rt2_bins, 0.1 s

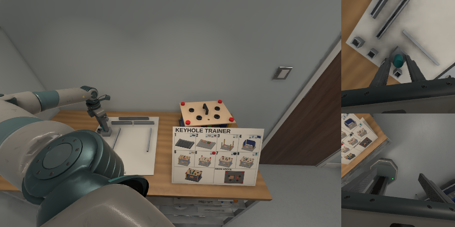R 467 -233 502, 0 0 -100, 0 -100 0, 128. L 195 803 78, -1 0 -100, 13 -99 0, 47. Base. Head 47 41. Camera 110 64 720, 51 55 -66, 74 -68 0

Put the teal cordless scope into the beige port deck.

0 128 128 128 128 128 128 0 128 128 128 129 127 128 242 128 128 128 128 128
